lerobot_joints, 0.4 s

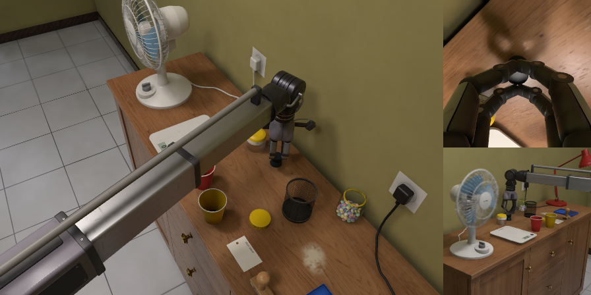R joints 73 223 225 0 -89 142, 317 -890 49, 1 -2 -100, -82 57 -2, 0, tips 18 -4 145, 18 4 145, -18 5 144, -18 -4 144. Torso joints 761. Camera -251 -362 868, 59 -35 -73, -50 -87 0
{"j1.pos": 73.3, "j2.pos": 223.4, "j3.pos": 225.2, "j4.pos": 0.0, "j5.pos": -89.1, "j6.pos": 141.7, "grip.pos": 0, "thumb_x.pos": 18.3, "thumb_y.pos": -4.2, "thumb_z.pos": 144.6, "index_x.pos": 18.4, "index_y.pos": 4.4, "index_z.pos": 144.6, "middle_x.pos": -18.4, "middle_y.pos": 4.7, "middle_z.pos": 144.1, "ring_x.pos": -18.4, "ring_y.pos": -4.1, "ring_z.pos": 144.1, "t1.pos": 760.5}

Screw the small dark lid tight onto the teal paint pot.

{"j1.pos": 73.2, "j2.pos": 222.2, "j3.pos": 224.0, "j4.pos": 0.0, "j5.pos": -88.6, "j6.pos": 140.4, "grip.pos": 0, "thumb_x.pos": 18.6, "thumb_y.pos": 24.9, "thumb_z.pos": 125.0, "index_x.pos": 18.4, "index_y.pos": -37.3, "index_z.pos": 111.9, "middle_x.pos": -18.4, "middle_y.pos": -36.0, "middle_z.pos": 112.4, "ring_x.pos": -18.4, "ring_y.pos": 35.9, "ring_z.pos": 112.4, "t1.pos": 758.5}
